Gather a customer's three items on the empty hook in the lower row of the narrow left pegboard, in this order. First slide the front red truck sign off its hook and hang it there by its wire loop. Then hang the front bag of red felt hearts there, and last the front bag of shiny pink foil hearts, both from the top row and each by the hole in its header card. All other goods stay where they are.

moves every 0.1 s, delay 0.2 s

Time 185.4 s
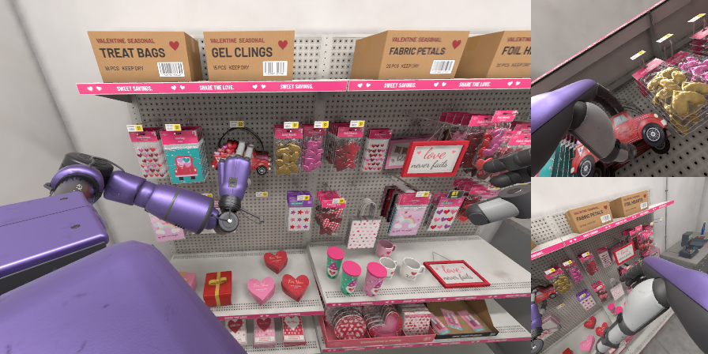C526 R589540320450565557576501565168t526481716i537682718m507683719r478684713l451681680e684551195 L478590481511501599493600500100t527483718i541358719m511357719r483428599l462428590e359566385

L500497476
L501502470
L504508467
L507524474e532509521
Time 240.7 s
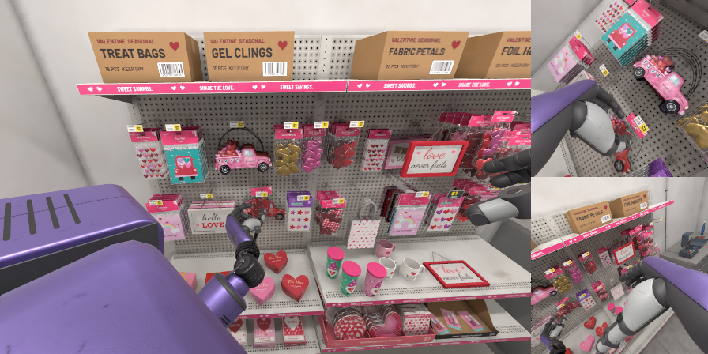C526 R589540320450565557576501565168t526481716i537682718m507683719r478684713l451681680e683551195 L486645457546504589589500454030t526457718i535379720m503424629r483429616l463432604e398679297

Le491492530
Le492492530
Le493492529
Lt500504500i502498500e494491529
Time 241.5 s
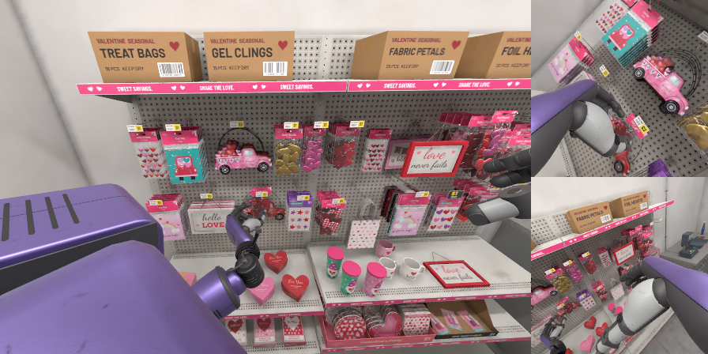C526 R589540320450565557576501565168t526481716i537682718m507683719r478684713l451681680e684551195 L487644457545504589589504455037t526462718i537374720m503424630r483429616l463432604e387672312

L522482492511495519500e528504523
L525479492514495520500e528502525
L527478492514495521500e526500526
L526478493513495522500e524498527
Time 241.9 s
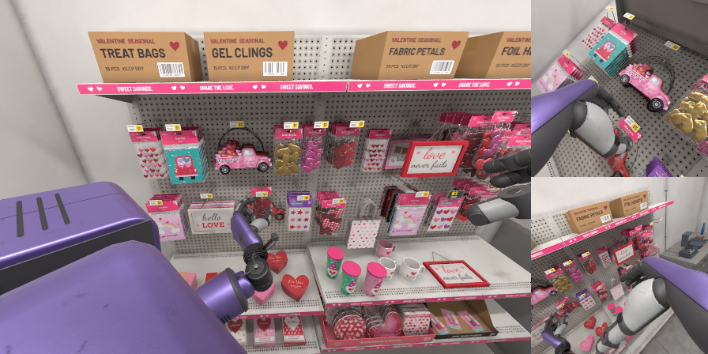C526 R589540320450565557576501565168t526481716i537682718m507683719r478684713l451681680e684550195 L494637455538502592588532463038t526462718i537373720m503424630r483429616l463432604e394673319

L525477493513495522500r499500500e522497527
L525477494512495522500e519495527
L525477495511495523500
L525476495511495523500i499501500
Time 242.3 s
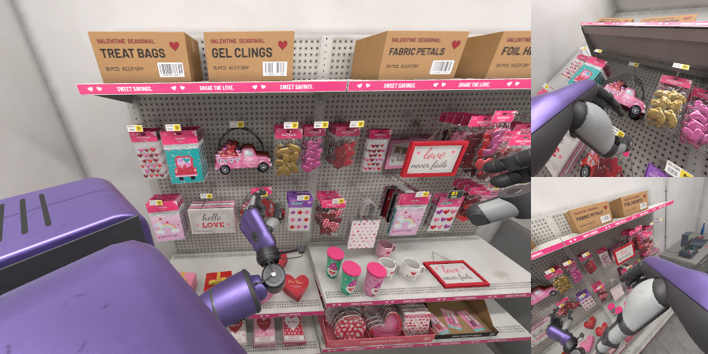C526 R589540320450565557576501565168t526481716i537682718m507683719r478684713l451681680e684550195 L505627452529495596573566482038t526462718i537373720m503424630r482429616l463432604e400672327

L524477496511494523500
L524477496510494523500
L524477497509493523500
L523477498508493524500
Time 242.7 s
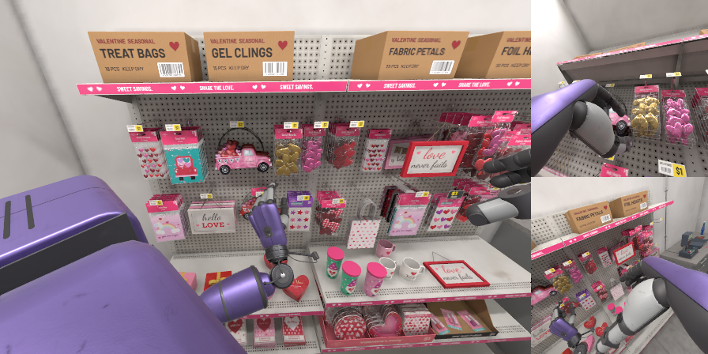C526 R589540320450565557576501565168t526481716i537682718m507683719r478684713l451681680e684551195 L516617450519489598545589502037t526462718i537374720m503424630r482429616l463432604e403669336

L523477499508493524500
L523477499508493524500
L523477499507493524500
L523477499506492524500
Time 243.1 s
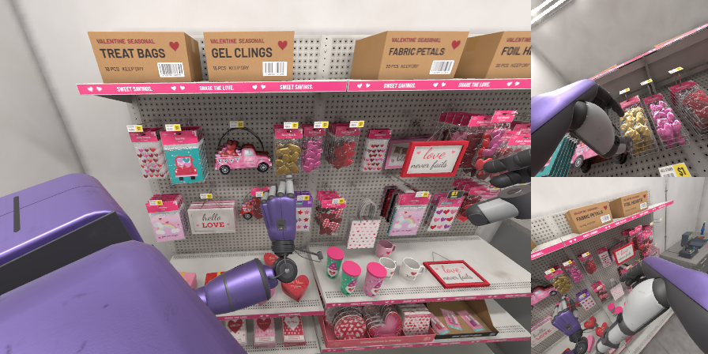C526 R589540320450565557576501565168t526481716i537682718m507683719r478684713l451681680e684551195 L526607450509483598508598517037t526462718i537374720m503424630r482429616l463432604e405666343

L522476500505492524500
L522476501505492524500
L521477501504492524500
L521477501504492523500e514490520
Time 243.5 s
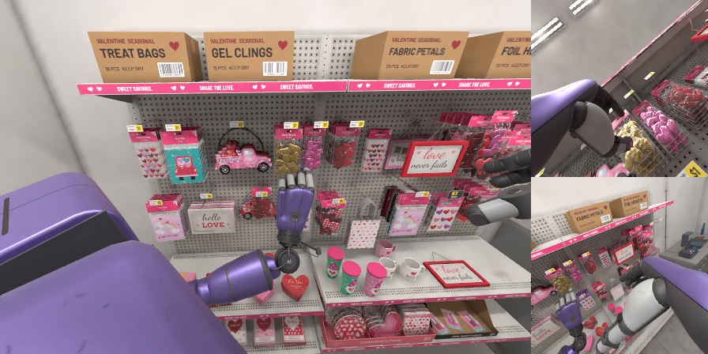C526 R589540320450565557576501565168t526481716i537682718m507683719r478684713l451681680e683551195 L536596451500477597468592522037t526462718i537374720m503424630r482429616l463432604e407664348

L521477502503492522500e516489523
L520477503502491522500e521492518
L520478502502492522500e521490520
L519476502502492521500e517480532
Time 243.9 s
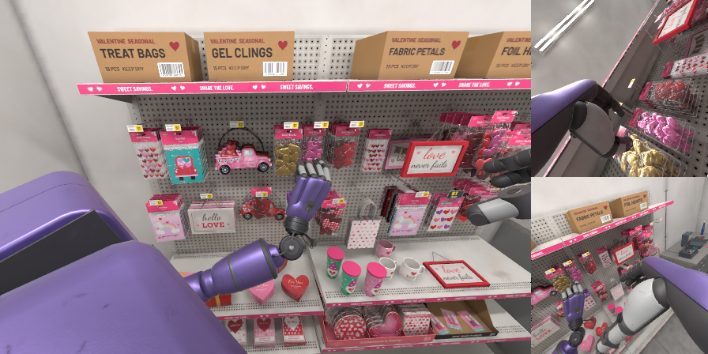C526 R589540320450565557576501565168t526481716i537682718m507683719r478684713l451681680e684550195 L545587453491472596434574515037t526462718i537374720m503424630r482429616l463432604e414662352

L518477503502492521500e515469543
L518476505501491521500e517463547
L519476506499490521500e526467540
L520475506498489522500e536473530
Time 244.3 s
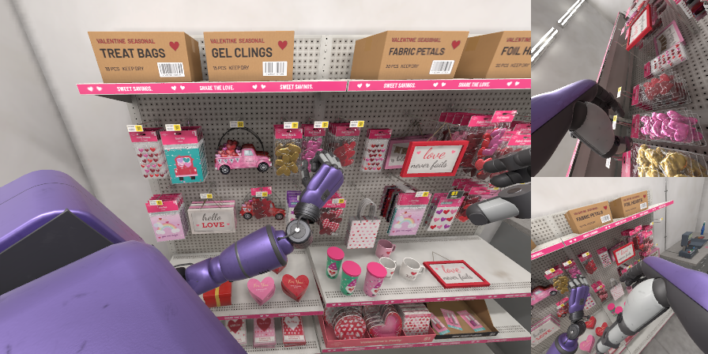C526 R589540320450565557576501565168t526481716i537682718m507683719r478684713l451681680e684550195 L553577455484465592412548503037t526462718i537374720m503424630r482429616l463432604e420652367

L520475505498489522500e541475525
L518476505498490520500e541475522
L516480505497492516500e538478518
L511486503498495511500
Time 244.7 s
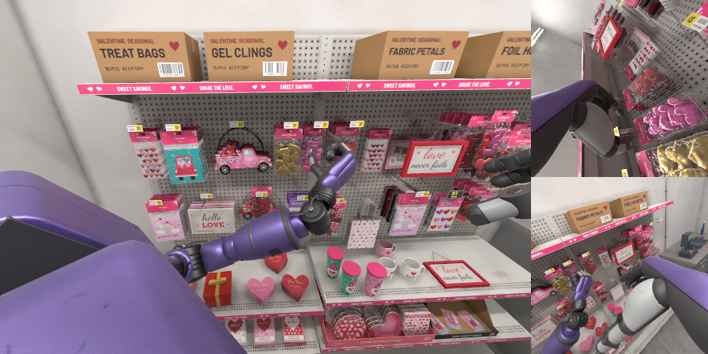C526 R589540320450565557576501565168t526481716i537682718m507683719r478684713l451681680e683550195 L561567458477459588403515482037t526462718i537374720m503424630r482429616l463432604e434641378

L506491501499498506500
L502495499499501502500
Lr501500500
hold
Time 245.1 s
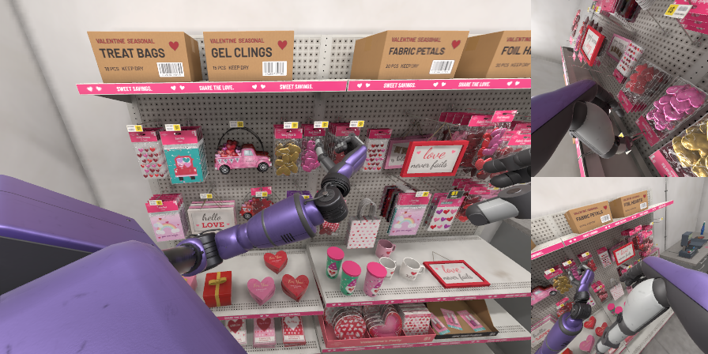C526 R589540320450565557576501565168t526481716i537682718m507683719r478684713l451681680e683550195 L566562460475457587404500472037t526462718i537374720m503424630r482429616l463432604e442637381

L499499499500501500500
L499498500t500506500i499495500
L498498506i499494500r499500500
L496497513500501498500
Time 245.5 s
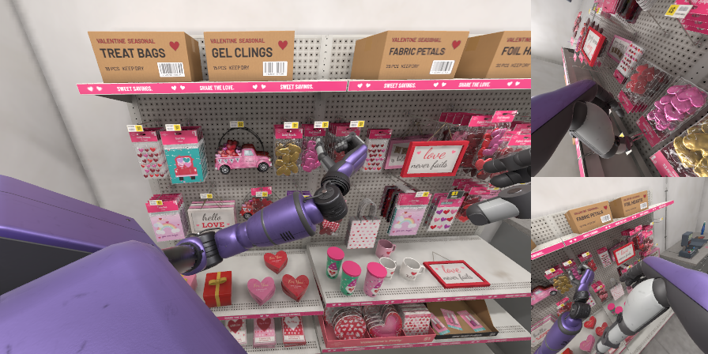C526 R589540320450565557576501565168t526481716i537682718m507683719r478684713l451681680e683550195 L566562460476458588403500474038t526463718i537374720m503424630r483429616l463432604e441636381

L494497522501502497500
L493497528501503497500
L492497530501504498500
L493497526501504498500
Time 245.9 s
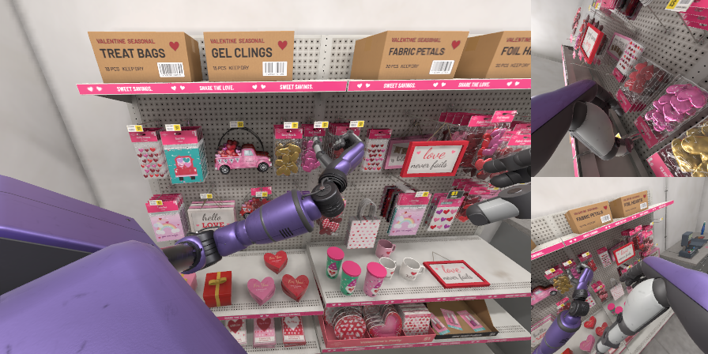C526 R589540320450565557576501565168t526481716i537682718m507683719r478684713l451681680e683550195 L565561468476458588403503475046t526468718i536367720m503424630r482429616l463432604e438635383

L494498520
L496499515i499500500
L498499511
L498499508
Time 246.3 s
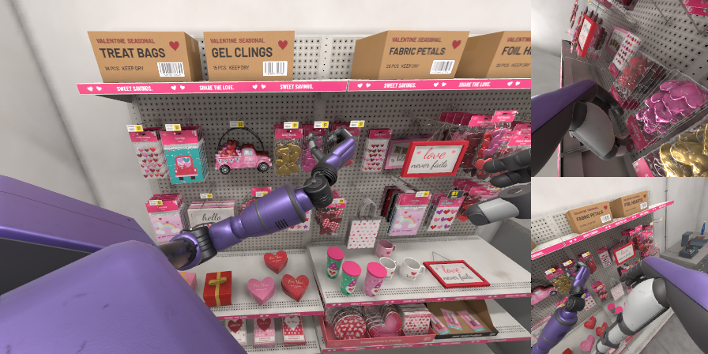C526 R589540320450565557576501565168t526481716i537682718m507683719r478684713l451681680e684550195 L563561479478458588403506478046t526468718i536367720m503424630r482429616l463432604e434633384

L498499504
L498498500
Li499501500
hold
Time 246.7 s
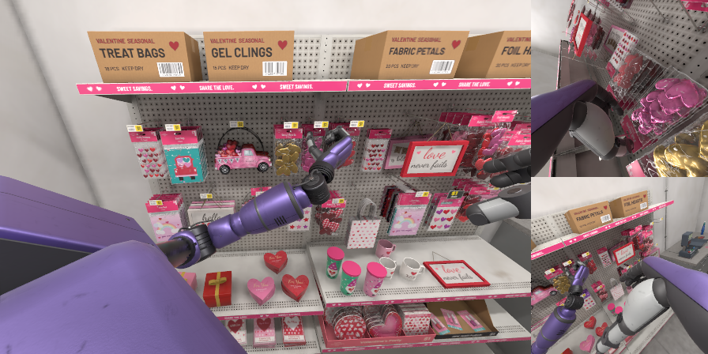C526 R589540320450565557576501565168t526481716i537682718m507683719r478684713l451681680e683551195 L562561483478458588402506479047t526469718i536367720m503424630r482429616l463432604e434632385

hold
L497499503
L496499506500498500500e512496502
L496498506500496500500i499500500
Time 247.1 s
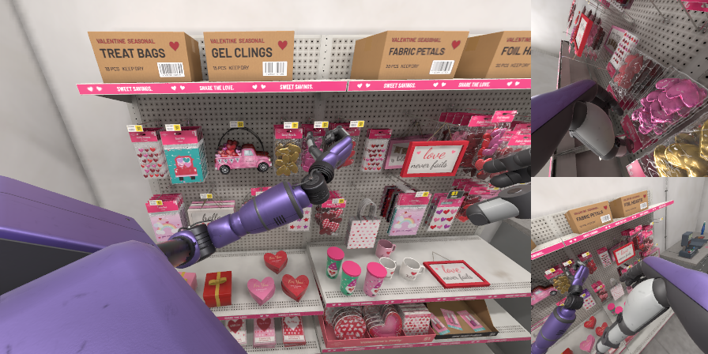C526 R589540320450565557576501565168t526481716i537682718m507683719r478684713l451681680e683550195 L562561483479458588402506479047t526469718i535368720m503424630r482429616l463432604e434632385

L497498504500493500500
L498499501500493500500
L497499499500493500500t500497500i496500499m501500501
L496499498500493500500i495501499m502500501r501500500
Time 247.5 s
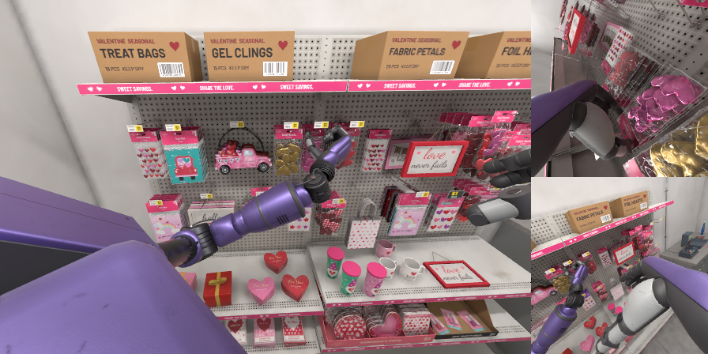C526 R589540320450565557576501565168t526481716i537682718m507683719r478684713l451681680e684550195 L561561485472458586404506472047t526469718i535367720m503424630r482429616l463432604e439632385

L496498497500492499500t500495500i495503500m503499500
L497498497500493499500t500498500i496499500m503499500
L500498497500494500500t501495500i498503500m503499498r500500497l501500498
L501498497500494500500t500496500i498505500m503499501r500501500l500500501
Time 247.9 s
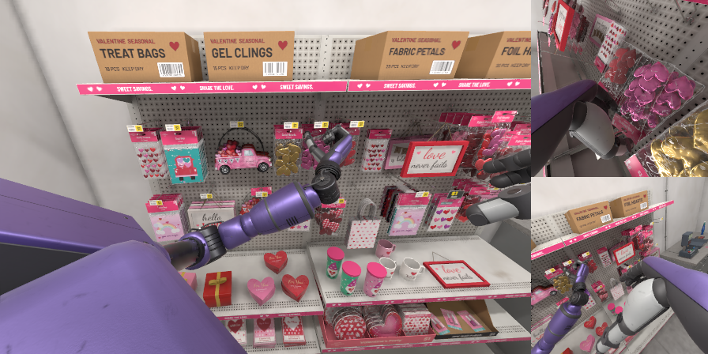C526 R589540320450565557576501565168t526481716i537682718m507683719r478684713l451681680e684550195 L559561485462458582408506461043t526465718i531366720m505425629r483429616l463432604e447633383

L500499497500495500500t500495500i498511500l500500501
L500499497500496500500t500496500i498511500r500500501
L500499497499496500500i499501500m501500501l501500500
L501498498500497500500t500492499i499504499m501500498r500499497l501499498
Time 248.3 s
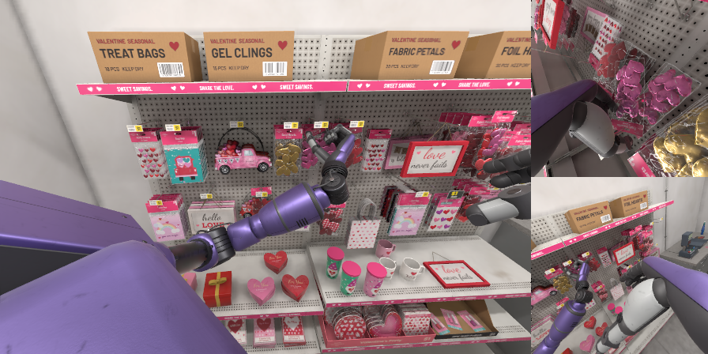C526 R589540320450565557576501565168t526481716i537682718m507683719r478684713l451681680e683551195 L559560484455458579412506453036t526460718i528372720m509424629r483430616l462432604e453633382

L501498498500498500500t500494500i499506500m501500501r499500500l501500500
L501499498500498500500t500498500i499502500
L501499498500498500500t500497499i499504499m501500500r500500499l500500499
L501498499500498500500t500496500i499506499m500499501r500500501l500500501
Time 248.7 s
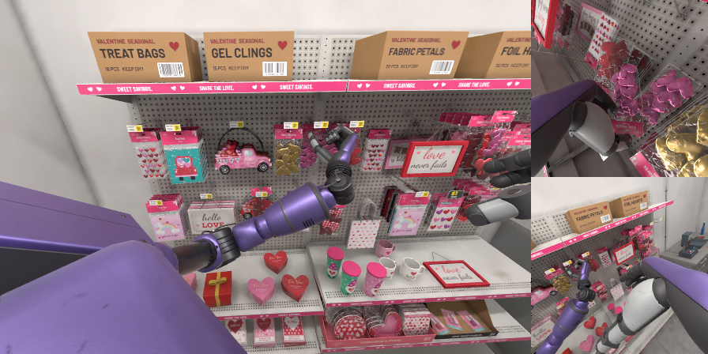C526 R589540320450565557576501565168t526481716i537682718m507683719r478684713l451681680e683551195 L560560484452458577414506449027t526453717i527376720m510425628r482430615l463432604e457633381

L501499499500498500500t500497500i500512500
L501500499500498500500r500500501l501500501
L501500499499498500500t500498500i501512500
L501499499499498500500i500506499
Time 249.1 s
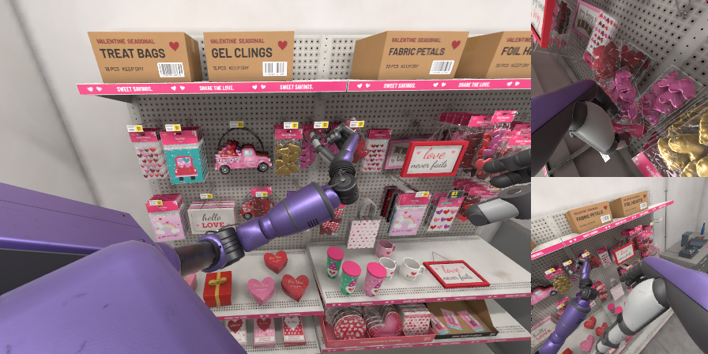C526 R589540320450565557576501565168t526481716i537682718m507683719r478684713l451681680e683551195 L560560484449458575416506446021t526450717i526382720m511424629r482430616l462432605e461632380

L501499498500498500500t500493500i500507499
L501500498500498500500t500492500i500505500
L501500498500498500500
L501500499500498500500i500505500
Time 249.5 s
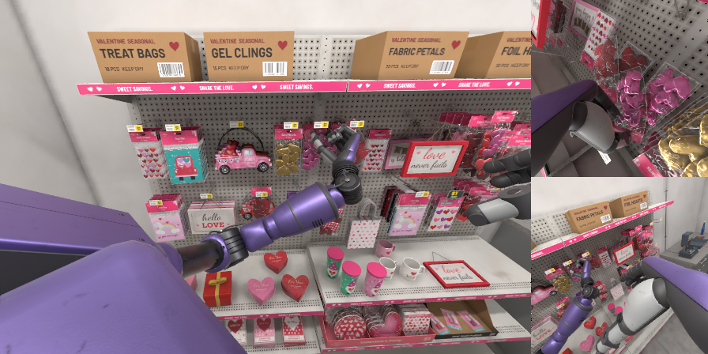C526 R589540320450565557576501565168t526481716i537682718m507683719r478684713l451681680e683551195 L561561484447458573418506444013t526446717i527391719m511424630r483430616l463432604e464632380

L501500499500498500500t500496500i500505500
hold
Lt500498499i500503499
Lt501493498i501508498m500500496r500499496l500500497
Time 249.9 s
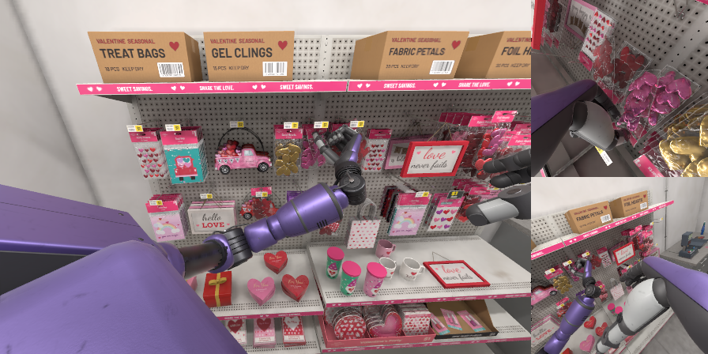C526 R589540320450565557576501565168t526481716i537682718m507683719r478684713l451681680e683551195 L562561484444458571420506441005t526441718i528396720m511424630r483430616l463432604e467631379

Lt501489497i502511497m501501494r500500495l501500495
Li501510497r500500495l501499495
Li501506498m500500494r500500495l502499496
Lt501494499i501504499m500500494r500499495l501499496
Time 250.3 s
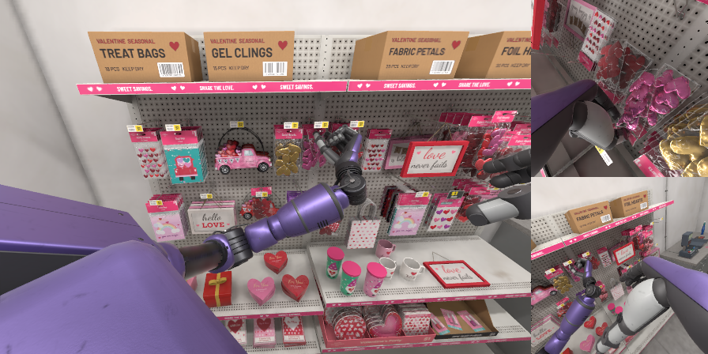C526 R589540320450565557576501565168t526481716i537682718m507683719r478684713l451681680e684551195 L562561483444458572419506441000t526434716i529405718m511424625r483430612l463431601e467631379

Lm500500494r500499495l501499496
Li500504499m500500495r500499495l500499496
Lt501493498i501506498m500500495r499499495l500499496
Lm500500495r499499495l500499496
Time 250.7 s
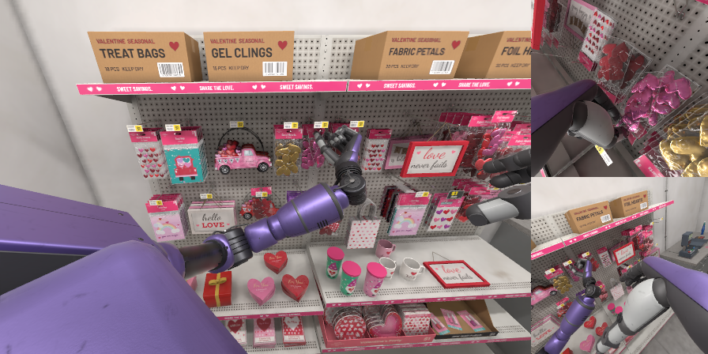C526 R589540320450565557576501565168t526481716i537682718m507683719r478684713l451681680e683551195 L562562483444458572419506441000t527434716i529406718m511424618r483429605l463430595e467631379

Lm500499495r499499496l500499496
Lm500499496r500498497l500499497
L498498498m500498497r500498498l500498498
Lr500497498
